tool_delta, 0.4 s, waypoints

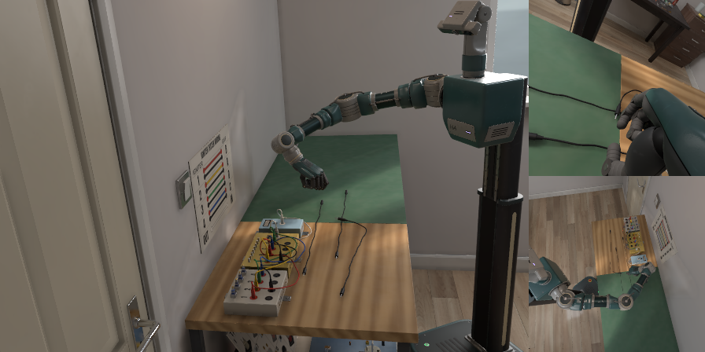R 131 748 1839, 5 99 10, 87 0 -49, 10, tips 18 29 107, 17 65 108, 6 43 74, -10 40 66, -21 39 59. Base. Camera 851, -3 34 94, 100 8 0

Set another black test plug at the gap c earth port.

R576479559507527467501t500500500i500500500m500500500r500500500l500500500 B500500500
